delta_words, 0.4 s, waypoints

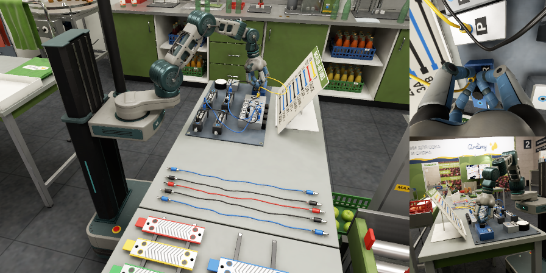R 280 666 1373, 24 96 -10, -35 19 92, 10, tips 0 -20 155, 9 0 152, 0 10 152, -18 0 155. Base. Camera 1584, 0 59 81, 100 1 0

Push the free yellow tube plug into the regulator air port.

R left 2 up 45 near 2 tipaway 0 open 8t500496500i504500500m500504500r496500500 B500500500
